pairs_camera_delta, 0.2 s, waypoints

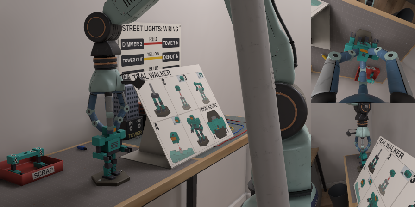R -119 60 968, 4 99 15, -76 13 -64, 25, tips 0 -19 145, 19 11 146, -18 10 145. Base. Camera 370, -1 -98 -17

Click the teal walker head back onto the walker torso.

position x=+0 y=-2 z=+0 grip=-15 thumb thumb_x=+0 thumb_y=+15 thumb_z=-7 index index_x=-20 index_y=-11 index_z=-11 middle middle_x=+17 middle_y=-10 middle_z=-9
